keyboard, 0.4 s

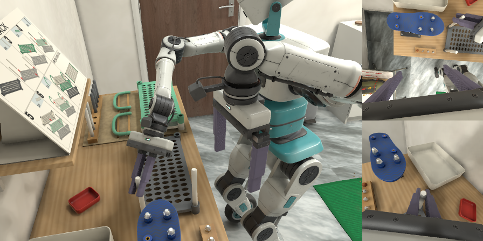R -162 640 594, -30 70 -64, -90 0 43, 15. L 95 441 477, 0 100 0, -39 0 92, 128. Base. Camera 786, -3 56 83, 100 5 0

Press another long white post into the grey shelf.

R> r8 z21
